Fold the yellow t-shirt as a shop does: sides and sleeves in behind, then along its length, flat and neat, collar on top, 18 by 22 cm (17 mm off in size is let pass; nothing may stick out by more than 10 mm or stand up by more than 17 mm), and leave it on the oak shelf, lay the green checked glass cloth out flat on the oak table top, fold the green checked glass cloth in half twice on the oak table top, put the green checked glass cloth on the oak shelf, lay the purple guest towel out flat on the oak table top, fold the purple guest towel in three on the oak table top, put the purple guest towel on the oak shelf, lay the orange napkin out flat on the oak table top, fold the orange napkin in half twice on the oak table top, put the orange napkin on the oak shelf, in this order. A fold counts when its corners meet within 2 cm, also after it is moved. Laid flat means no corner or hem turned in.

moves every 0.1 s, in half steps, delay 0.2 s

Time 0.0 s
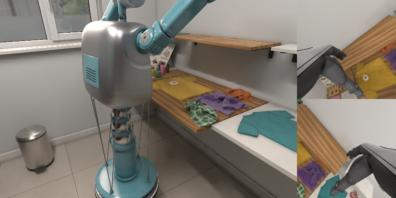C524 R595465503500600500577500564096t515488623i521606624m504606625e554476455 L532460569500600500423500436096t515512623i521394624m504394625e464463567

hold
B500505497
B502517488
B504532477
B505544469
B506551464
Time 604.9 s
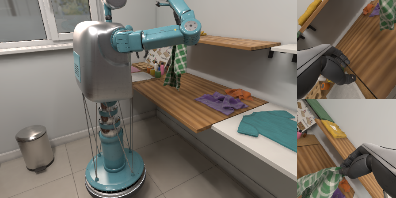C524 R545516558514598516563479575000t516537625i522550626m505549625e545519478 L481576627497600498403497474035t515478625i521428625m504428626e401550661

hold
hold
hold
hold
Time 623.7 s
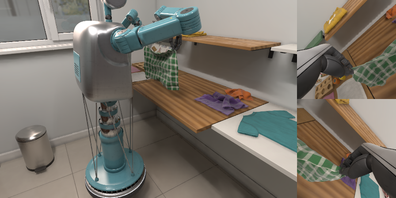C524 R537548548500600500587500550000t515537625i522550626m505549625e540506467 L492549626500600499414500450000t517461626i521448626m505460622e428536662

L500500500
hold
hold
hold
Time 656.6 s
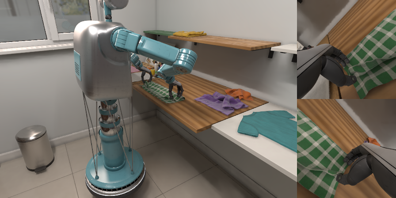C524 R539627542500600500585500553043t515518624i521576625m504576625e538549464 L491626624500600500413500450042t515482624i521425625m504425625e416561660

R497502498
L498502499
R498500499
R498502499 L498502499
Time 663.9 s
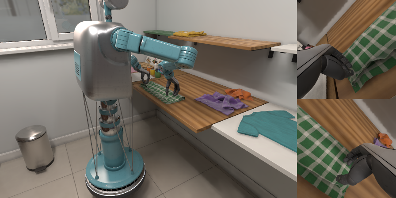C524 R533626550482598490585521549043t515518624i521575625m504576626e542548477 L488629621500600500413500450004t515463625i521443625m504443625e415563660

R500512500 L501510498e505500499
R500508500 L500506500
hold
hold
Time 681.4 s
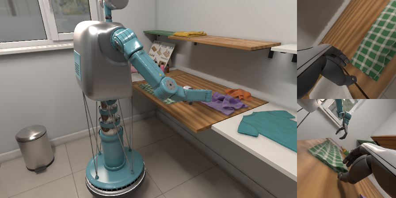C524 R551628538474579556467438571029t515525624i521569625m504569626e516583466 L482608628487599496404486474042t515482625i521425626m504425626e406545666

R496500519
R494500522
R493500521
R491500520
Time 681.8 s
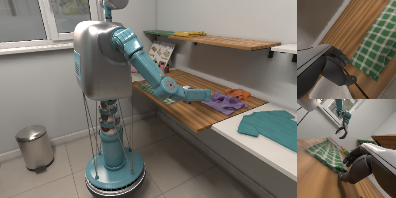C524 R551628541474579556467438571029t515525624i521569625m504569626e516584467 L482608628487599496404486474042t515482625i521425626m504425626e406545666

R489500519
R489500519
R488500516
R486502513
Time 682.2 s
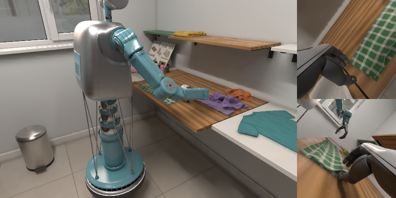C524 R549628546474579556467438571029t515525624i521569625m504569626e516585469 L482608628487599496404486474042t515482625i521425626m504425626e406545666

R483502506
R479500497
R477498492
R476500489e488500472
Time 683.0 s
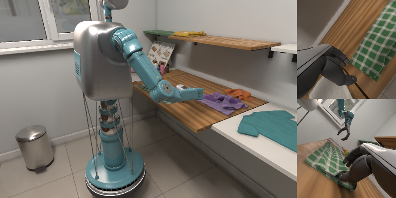C524 R541628546474579556467438571029t515525624i521569625m504569626e511586463 L482608628487599496404486474042t515482625i521425626m504425626e406545667

R476500489
R478500490
R482500492
R487500495
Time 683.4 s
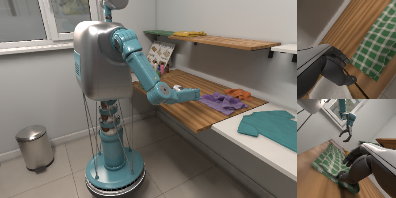C524 R536628544474579556467438571029t515525624i521569625m504569626e507587458 L482608628487599496404486474042t515482625i521425626m504425626e406545667

R492502498
hold
R500500500
hold
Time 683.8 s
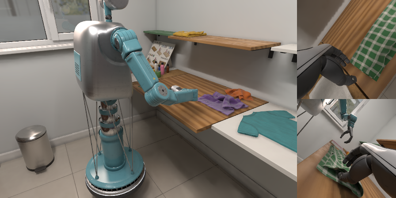C524 R533628543474579556467438571029t515525624i521569625m504569626e505587456 L482608628487599496404486474042t515482625i521425626m504425626e406545667

hold
R501500498
R501500494
R505500487
R507500483
R509500480
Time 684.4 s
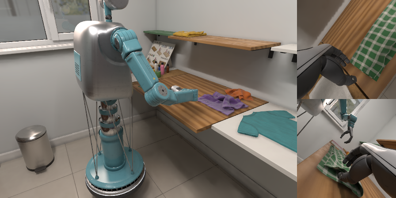C524 R533628542474579556467438571029t515525624i521569625m504569626e505586456 L482608628487599496404486474042t515482625i521425626m504425626e406545667

R509500480
R509500480
R509500480
R509500480
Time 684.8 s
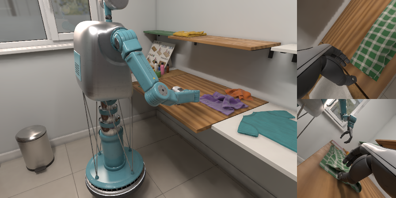C524 R535628538474579556467438571029t515525624i521569625m504569626e506586454 L482608628487599496404486474042t515482625i521425626m504425626e406545667

R509498480
R512490479
R515480481
R516472484
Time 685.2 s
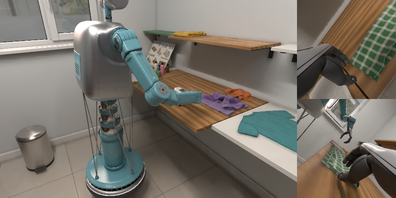C524 R537628534474579556467438571029t515525624i521569625m504569626e506584453 L482608628487599496404486474042t515482625i521425626m504425626e406545667

R517468487
R519470488497500498500e514476483
R517470491490502497500e515474481
R514470496483504493500e513472477
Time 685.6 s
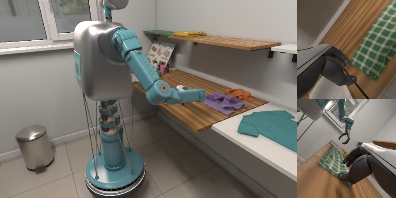C524 R540623530474579556467438571029t515525624i521569625m504569626e507582450 L482608628487599496404486474042t515482625i521425626m504425626e406545667

R512472502478506490500
R510474506474506490500
R510476506472506489500
R510476506472506489500
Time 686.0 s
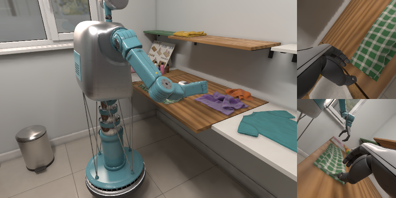C524 R544617529480586547466448579029t515525624i521569625m504569626e510576446 L482608628487599496404486474042t515482625i521425626m504425626e406545667

R510478506474506490500
R509484505482506492500
R503490502489504496500
R502496501
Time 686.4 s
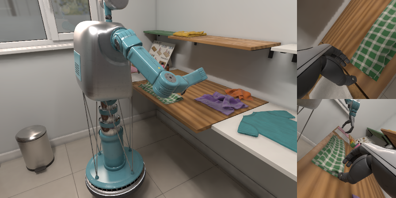C524 R546612529489595529466469589029t515525624i521569625m504569626e515569444 L482608628487599496404486474042t515482625i521425626m504425626e406545667

hold
hold
hold
R495500504500504500500 L500502496501500498500t500494500i500506500m500505500
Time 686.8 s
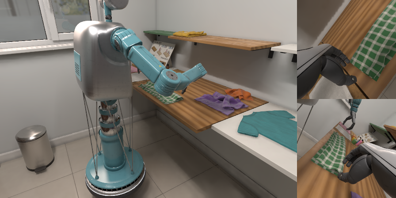C524 R547611530491597524468474591029t515525624i521569625m504569626e516568443 L482608628487599496404486474042t515482625i521425626m504425626e406545666

R488504509500510500500 L502504488500500496500
R477508517498518499500 L504510477503502490500t500497500i500502500m500501500
R470510524498526499500 L506514469503502486500t501491498i500505499m500503499
R465512529500530500500 L507516463504500484500t500498500i500501500m500502500
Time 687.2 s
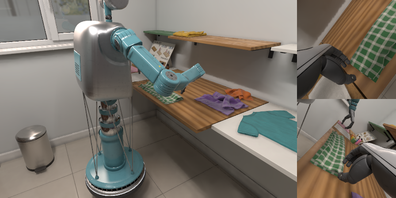C524 R545611531492597525472474593029t515525624i521569625m504569626e515568443 L483609626489599497404489474033t515478625i521430626m504429626e407546666

R463512529500532500500 L508518461505500482500
R462512531500532500500 L508518461505500482500
R462512531500532500500 L507516460504500481500t500501500
R462512531500532500500 L508516461504500481500
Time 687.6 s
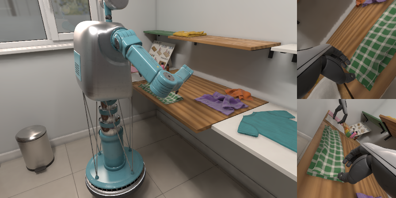C524 R538614537498597524493475597029t515525624i521569625m504569626e512567439 L485612618501600501403501475029t515475625i521431626m504431625e409552665

R462512531500532500500 L508518461504500484500e519536483
R462512531500532500500 L508518461504500484500e520538481
R464512530500534500500 L507518463505500482500e516540479
R467514530500534500500 L505518466503500486500
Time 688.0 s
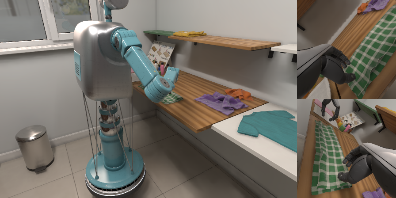C524 R530617544504597524516476596029t515525624i521569625m504569626e506573440 L487616610514599504404514475029t515475625i521431626m504431626e412560661

R470514529498530499500 L504518472501500489500
R473516528498528499500 L505520480
R475520527500528500500 L503522486501500498500
R475520527500526500500 L503520490
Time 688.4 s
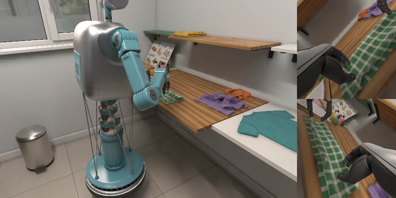C524 R523619550509597522538476589029t515525624i521569625m504569626e492588447 L488620603523597506406524475029t515475625i521431626m504431626e415568657

R475520527499526497500 L501520489
R475520527499526497500 L502520488
R475520527500526500500 L504520489
R476520526500524500500 L505520491
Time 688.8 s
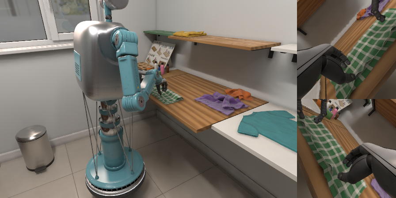C524 R518624556514597520555476580029t515525624i521569625m504569626e477597458 L489624601523597506406524475029t515475625i521431626m504431626e417571655

R480518523500520500500 L504518493
R490516517500514500500e476506526 L505514496
R502512513e505504512 L507510499
R510510510500502500500e514502508 L510508506
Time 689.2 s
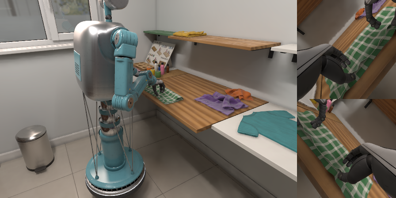C524 R513628561516597518567476570029t515525624i521569625m504569626e463601469 L490628599523597506406524475029t515475625i521431626m504431626e418574652

R511506509e514502508 L512506507
R514504508e519502506 L514502508
R516502509e526502503 L514500508
R516502509e522502506 L515500506
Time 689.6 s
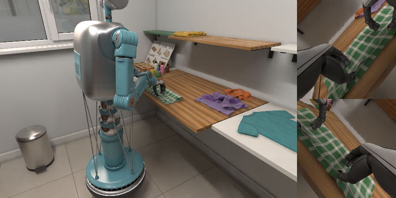C524 R515630563517597517569476569029t515525624i521569625m504569626e464602471 L492630600523597506406524475029t515475625i521431626m504431626e419575652

R516500509e517502507 L513502505
R511500504e510502506 L510500506
R507500504e505502503 L507500504
Re502500501
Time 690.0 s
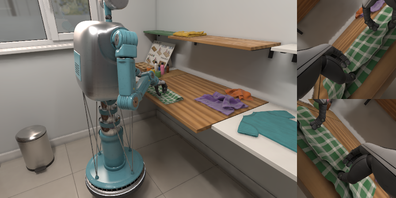C524 R518630565517597517569476569029t515525624i521569625m504569626e469602472 L495630601523597506406524475029t515475625i521431626m504431626e420574652

hold
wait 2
R499502497t500505500i500496500m500495500 L498500499t500494500i500506500m500505500
L496500500
R498500496i500496500m500494500 L496502500t500494500i500506500m500506500
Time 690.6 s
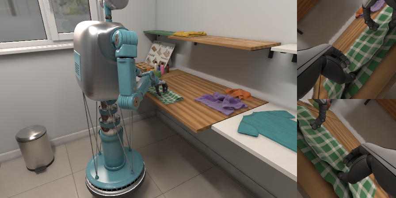C524 R519630565517597517569476569029t515525624i521569625m504569626e469602473 L496630602523597506406524475029t515475625i521431626m504431626e420574652

R496500495t500504500i500496500m500494500 L494502499t500495500i500506500m500506500
R496502495i500496500m500494499 L494502499t500495500i500506500m500506500
R496502495t500503500i500495500m500494499 L494502499t500495500i500506500m500506500
R496502495t500503500i500495500m500495500 L494502499t500495500i500507500m500506500
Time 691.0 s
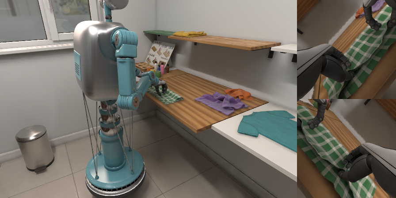C524 R518630565517597517569476569019t515530624i521565625m504563626e469602472 L495630602523597506406524475016t515469625i521438626m504438626e420574652

R495502497t500504500i500495500m500496500 L494502499t500495500i500507500m500506500
R495502497t500504500i500495500m500496500 L494502499t500495499i500507499m500506499
R494502494t500504500i500495500m500495500 L494502499t500494499i500507498m500506499
Rt500504500i500495500m500495500 L494502499t499495500m500506500
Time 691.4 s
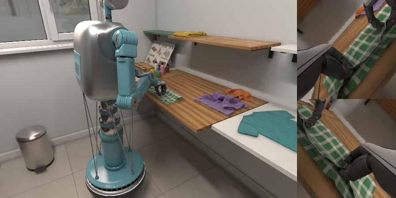C524 R517631564517597517569476569009t515534624i521559625m504556625e468602471 L493630601523597506406524475002t516463625i521446626m504445626e419574652

R498500496t500504500i500495500m500495500 Li499505498
R498500499t500504500i500494500m500495500 L498500499t500495498i499504499m500501499
Rt500505500i500493499m500495500 Lt501489496i499507498m500503498
Rt500505499m500498499 Lt502484494i499510496m500505497
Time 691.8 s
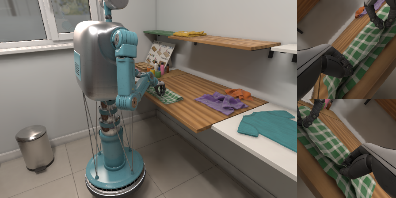C524 R516631563517597517569476569000t515537625i521554626m504551626e467602470 L492631601523597506406524475000t515462626i522449625m504450626e418574652

Rt500510497i499493498m500496498 Lt502483494i499511496
Rt501515495i498490496m500494496
Rt501519494i498487495m501492496 Li498510496
Lm501505497
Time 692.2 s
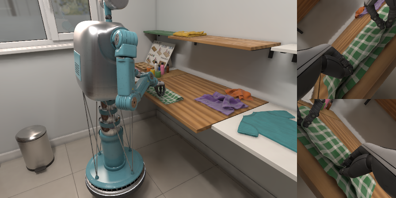C524 R516631563517597517569476569000t515536626i522552626m504550627e467602470 L492631601523597506406524475000t515461625i522450625m504451626e418574652

hold
hold
hold
hold
